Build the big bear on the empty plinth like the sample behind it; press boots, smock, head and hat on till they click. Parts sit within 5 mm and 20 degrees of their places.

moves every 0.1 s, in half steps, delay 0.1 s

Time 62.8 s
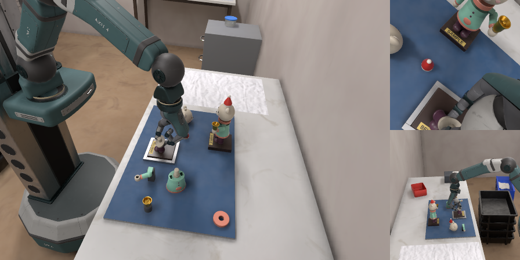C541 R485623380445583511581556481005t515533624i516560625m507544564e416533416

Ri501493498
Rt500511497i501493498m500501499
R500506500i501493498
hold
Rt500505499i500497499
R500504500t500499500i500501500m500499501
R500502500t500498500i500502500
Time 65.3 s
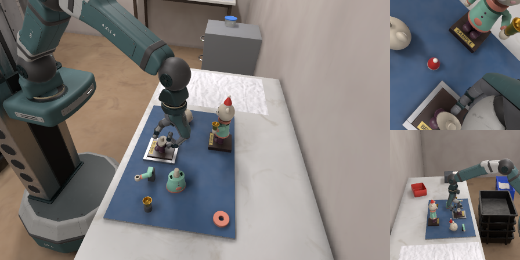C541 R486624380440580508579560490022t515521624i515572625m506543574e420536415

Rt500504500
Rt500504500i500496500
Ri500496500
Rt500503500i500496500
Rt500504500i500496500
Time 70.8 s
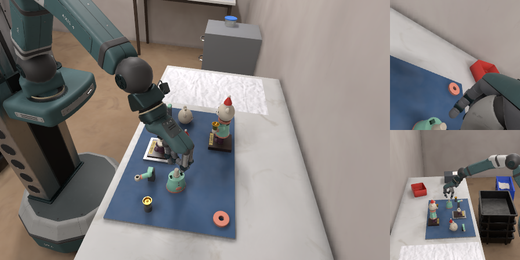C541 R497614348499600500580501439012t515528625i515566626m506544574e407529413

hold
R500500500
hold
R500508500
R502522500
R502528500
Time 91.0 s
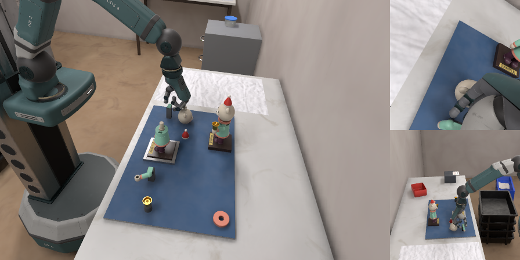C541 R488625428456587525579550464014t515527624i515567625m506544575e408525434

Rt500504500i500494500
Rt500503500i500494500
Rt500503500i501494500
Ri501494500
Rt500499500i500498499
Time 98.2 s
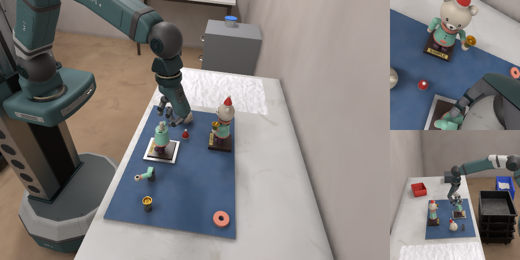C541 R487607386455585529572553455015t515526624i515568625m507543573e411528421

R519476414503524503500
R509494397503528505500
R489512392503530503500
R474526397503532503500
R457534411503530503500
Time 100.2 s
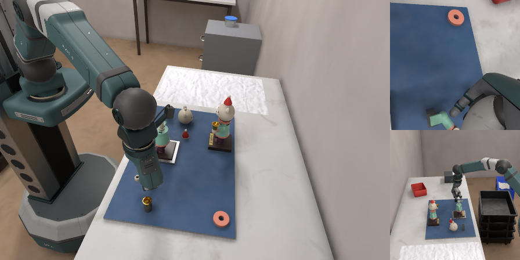C541 R477624347469580552541560431015t515526624i515568625m507544574e416542398

Rt500503500i500497500
Rt500500501i500500501
Rt500502500i500496499
Rt500499500i500501500
Ri500501500
Rt500499500
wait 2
Rt500505500i500495500
hold
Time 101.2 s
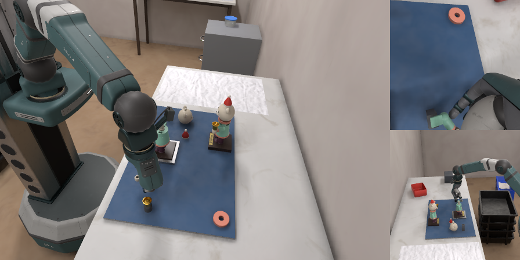C541 R477625347469580552541560431012t515528624i515565626m507544574e416543397

Ri500494500
Rt500504500i501494500
Rt500504500i501494500
Rt500499500i500498499
Rt501503499i501495498
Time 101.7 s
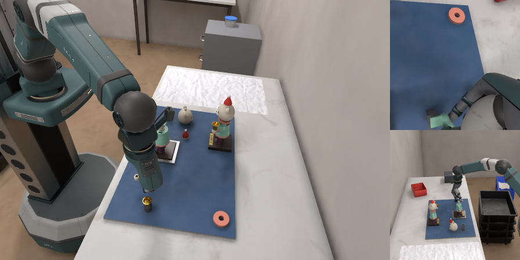C541 R477625347469580552541560431003t515533624i516559626m507544574e416543397

Rt501507498i502491497m500500497
Rt501511497i502489497
Rm500500497
R500498502i501489496m500500497
R500494502m500500497
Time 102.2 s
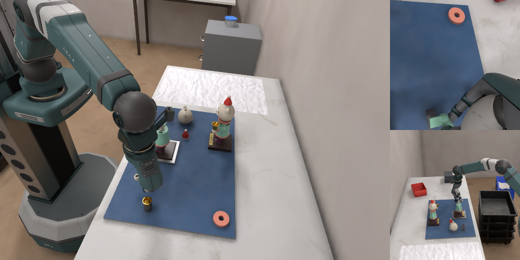C541 R477625347469580552541560431002t515534624i516557626m507544571e416543397

R500490502t501510497m500500497
R500486500m500500497
R500478502
R501468506500502500500m500500497
R503460522
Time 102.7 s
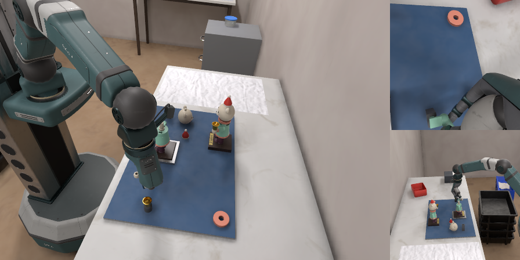C541 R477622347469580552541560431002t515534624i516557626m507544567e416542398

R506456544500502498500m500500497
R508458562
R508464572
R509474568500500498500
R510480559
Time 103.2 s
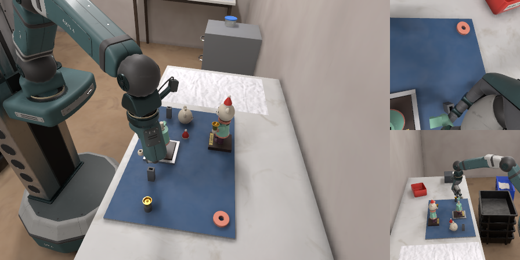C541 R479612359471581552540559430002t515534624i516557625m507544563e412534406

R507488548
R504498536500502500500
R503500522
R502500510500502500500
hold
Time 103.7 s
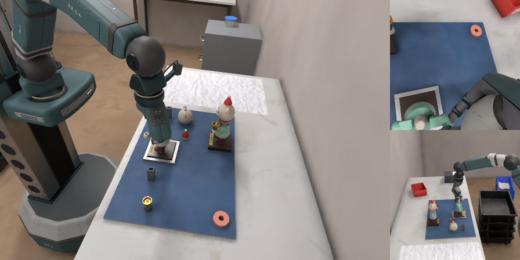C541 R480609371472581551540558430002t515534624i516557625m507544563e410530413

hold
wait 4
R502502500503498503500
R504504499503496505500
R505504497506494507500
R503504497506494507500
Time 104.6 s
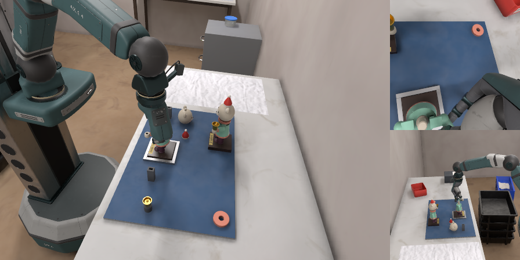C541 R481609371470580552540560431002t515534624i516557625m507544563e411531412

R502504500503496505500
hold
R500502500
hold
R500504500
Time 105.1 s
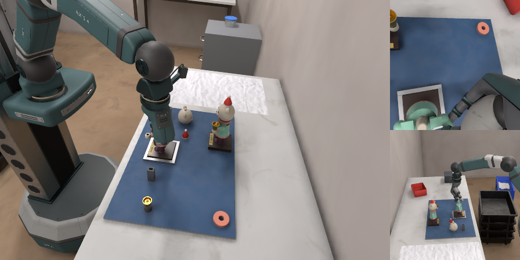C541 R481610370466577553540563433002t515534624i516557625m507544563e414533410

hold
R500502500
R500502498
R498502498
hold
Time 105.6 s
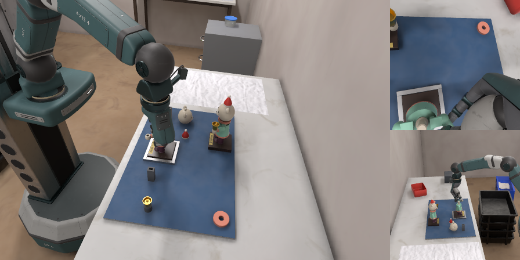C541 R481611370466577553540563433002t515534624i516557625m507544563e414533410

hold
R500502500500500502500
hold
R502504500500500502500
hold
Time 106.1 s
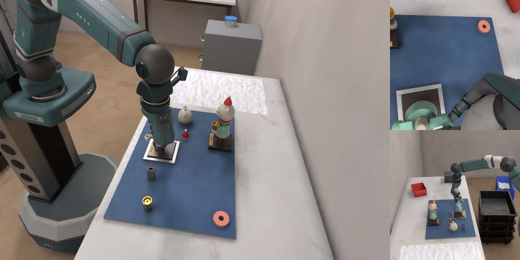C541 R481611370465577554539564434002t515534624i516557625m507544563e414534410

hold
hold
R500502500
R500504500
R498506500
R498506502t500508498i501493498m500501499
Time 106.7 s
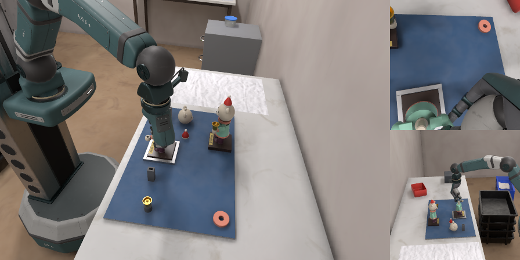C541 R481612370465577554539564434002t515534624i516557625m507544563e414534410

R500504500t500503499i500497499m500501500
R500502500t500499500i500501500m500499500
Rt500497500i499503500m500499500
Rt500495500i499505500
Rt500490500i499511500m500501504
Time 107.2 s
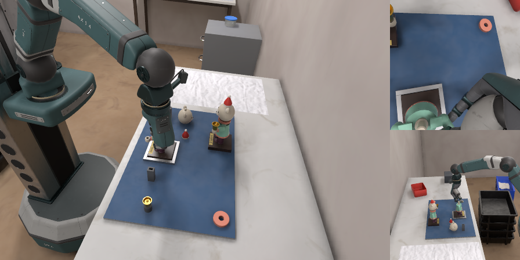C541 R481613370465577554539564434005t515532624i516559626m507544563e414534410

Rt500494500i499509500m500499504
Rt500497500i500505500m499499508
hold
Rm499500505
R500498500m500500502
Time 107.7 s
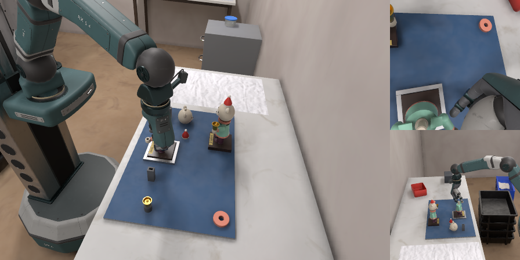C541 R481613370465577554539564434016t515525624i515569626m506543570e414534410

R500486500m500500502
R500474500m500501502
R500470500500500500500
R500474500
R500484500
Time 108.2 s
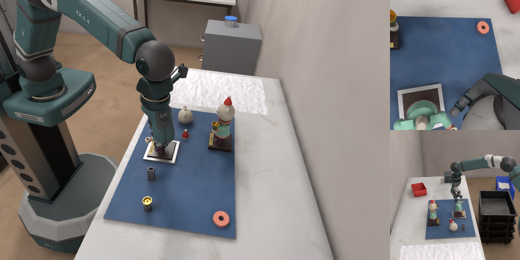C541 R481609370465577554539564434016t515525624i515569626m506543574e414533410

hold
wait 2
Rt500499500i500502500
Rt500492502i499511502
Rt500478502i499524501
Rt500469499i500531498
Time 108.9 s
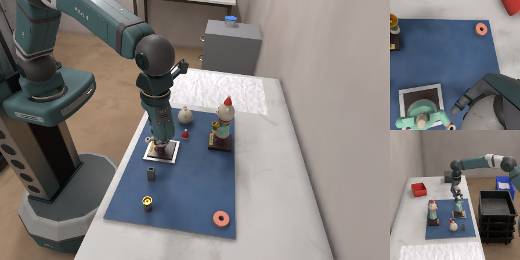C541 R481607370465577554539564434025t515520626i515576627m506544574e414533410

Rt501472497i501525496
hold
Rt500492498
hold
hold
hold
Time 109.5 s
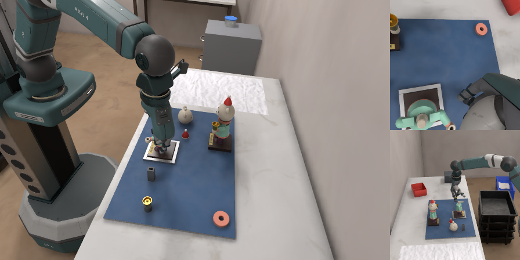C541 R481607370465577554539564434071t515488623i515605624m506544574e413533410

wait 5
R507498494497496495500
R515498486493492489500t500510501i500491501
R532504468488490484500t500516500i500483498
R547514452485488479500t500515498i500484496
R558522439483488479500t500511493i500485486
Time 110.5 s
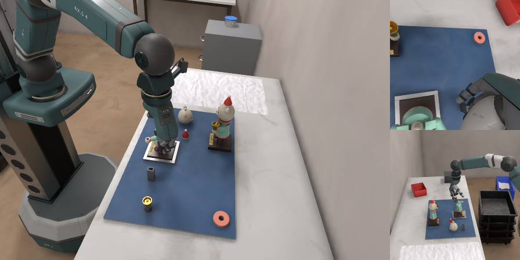C541 R485607367468581549546558433058t515497624i515595625m506544574e414534410

R565526436483488479500t500512486i500489485
R567532433483488479500t501510485i500496492
R567534433481488480500t500505491i501498495
R567534433481488482500t499501498i500500499
R567534433481488482500t499502501i500496499m500500499
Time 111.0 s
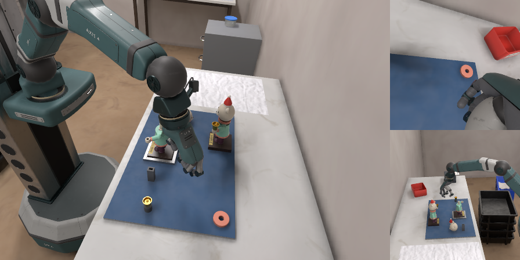C541 R502614350479592532562538432032t516515608i516579610m506544574e421543403

R567538433479490482500t500501500i500499500m500499500
R565540434479490482500t500503498i500498499m500500499
R560540439479490482500t501505498i501496499m500500497
R551540447480490484500t501500498i500501499m500500501
R540536460480490486500
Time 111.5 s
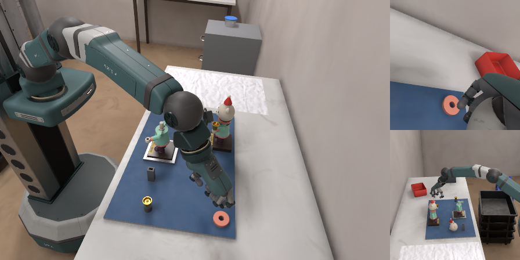C541 R519624332491599514573517434027t516518608i516575608m506544573e430559395

R530532471483492488500
R518524481488494491500
R508518490490496494500
R503510495
hold
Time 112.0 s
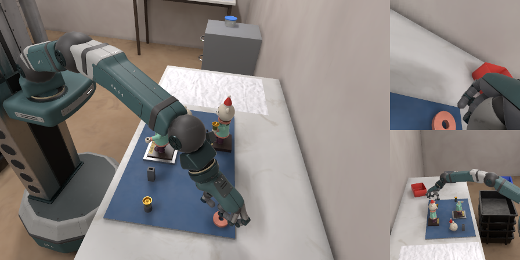C541 R526631324499600501579501438029t517517607i516577607m506543575e433565393

hold
hold
R500512500
R502522500
R502524500
R502518500
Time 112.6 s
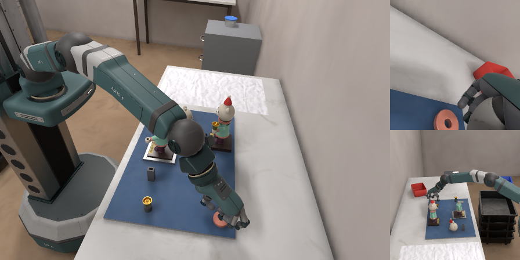C541 R526634324500600501579501438029t517517607i516577607m506543575e433566392

R500514500
R500512500
hold
hold
hold
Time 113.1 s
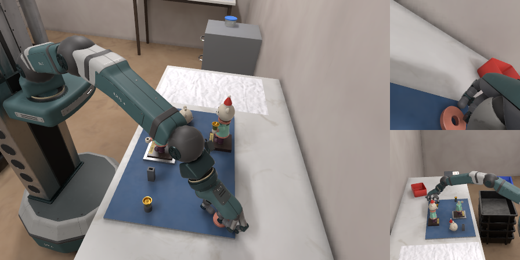C541 R526638324500600500579501438029t517517607i516577607m506543575e433567392

Rt500505500i500495501
hold
Ri500495500
Rt501503500i501495500
Rt500499500i500499500
Rt500499499i501498499m500500499
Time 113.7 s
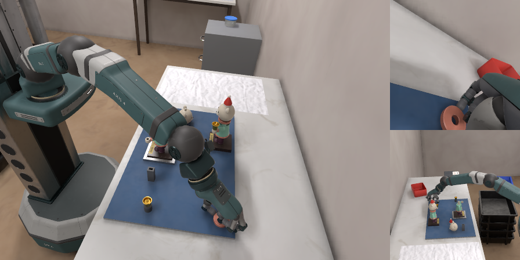C541 R527638324500600500579501438022t517521607i517572608m506543575e433567392

Rt500502499i501496498m500500497
Rt500503499
Rt500505499i500496499m500500497
Ri500496499m500500497
R498490502m500500497
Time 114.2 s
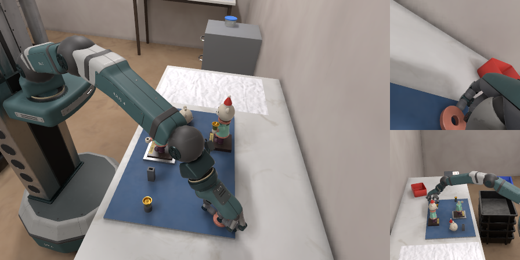C541 R526638324500600500579501438021t517521606i517571607m506543571e433567392

R495472507i501495499m500500497
R486454520500498498500m500500497
R472442537
R457438555500496500500m500500497
R448440567
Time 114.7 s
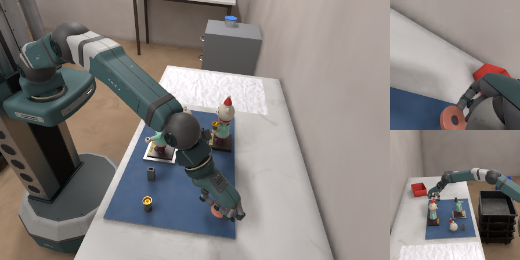C541 R524630328501600500579499439021t517522606i517571608m506544567e430558396

R443446575500496502500m500500497
R440450579500496502500
R439454582500494502500
R439456582500494502500m500501499
R439460584502494502500
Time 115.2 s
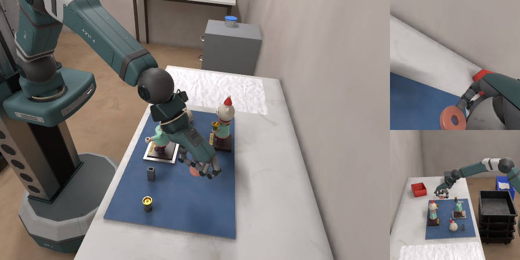C541 R509616347501600499582499442021t517522606i517571608m506544563e415534410

R437462584502494502500
R439466582500494502500
R442472579500494502500
R451480571502494502500
R457488561502494502500
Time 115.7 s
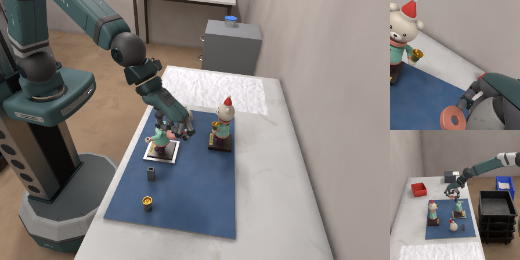C541 R492606369501600499585499447021t517522606i517571608m506545563e396521425

R468496548
R477504534500496502500
R488508519
R496506509
hold
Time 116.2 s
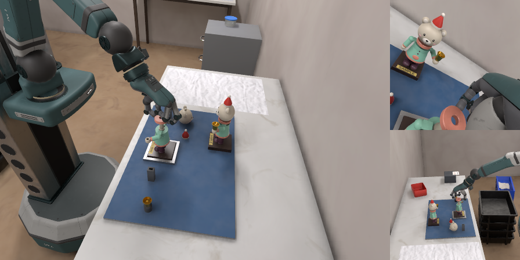C541 R484606379500600500587500450021t517522606i517571608m506545563e387518431

R500500500500500500500
hold
R500502500
R500504500502504498500
R500506500501504496500
R500506498
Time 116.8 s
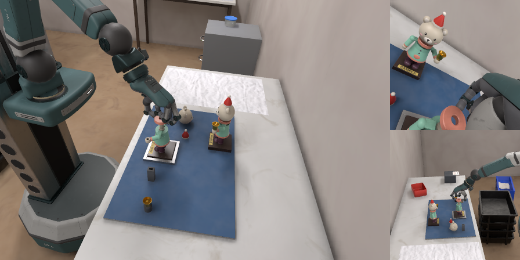C541 R484607380501600501586499449021t517522606i517571608m506545563e387518431

R500510500
R500514500
R500516500
R500518500
R500518500
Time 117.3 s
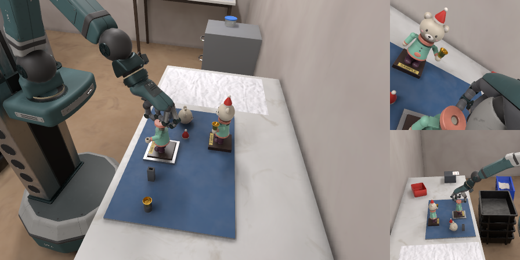C541 R484610380502600500586498449021t517522606i517571608m506545563e388518431

R500518500
R500512500
R500506500
hold
hold
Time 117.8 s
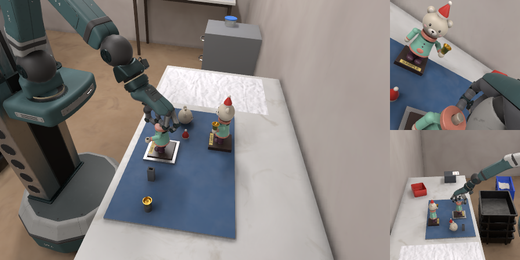C541 R484613380502600500586498449021t517522606i517571608m506545563e389519430

hold
Rt500502499i500497499
Rt501500500i500499500
Rt500498500i500502500
Rt498496500i500504500
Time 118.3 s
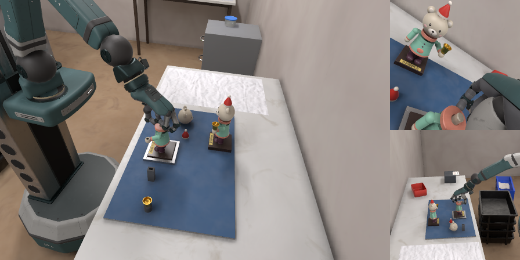C541 R484613380502600500586499449022t517522607i517572608m506545563e390519430

Rt497494500i499506499m500499503
Rt499495500m500499506
Rt501498500m500500507
Rt501500500m500500506
R500494500m500500505
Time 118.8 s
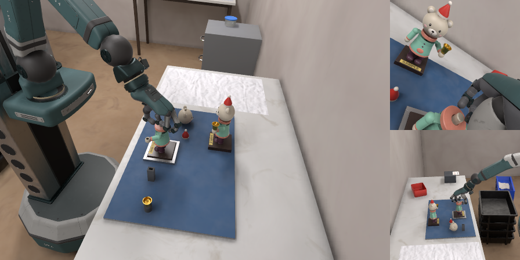C541 R484613380502600500586499449030t516516607i516578607m506544569e390519430

R500486500i500499500m500500504
R500478500
R500478500
R500482500
hold
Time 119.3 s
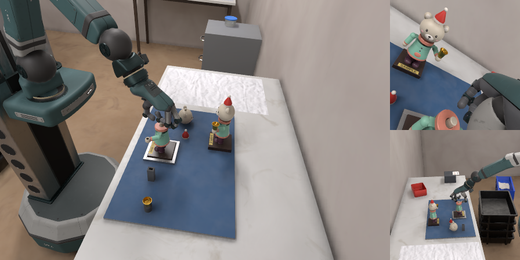C541 R484609380502600500586498449029t516516607i516577607m506544574e388518431

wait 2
Rt500500501i499501502
Rt502496508i499507510
Rt501487515i498517516
Rt500477515i500522514
Rt499478509i501516507
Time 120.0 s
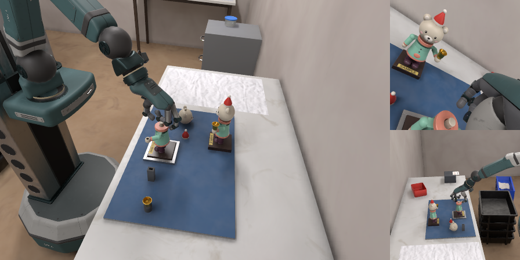C541 R484608380502600500586499449038t517512615i514586618m506544574e388518431

Rt499485502i501510500
Rt499493499
Rt499497499
hold
R498492492500502500500
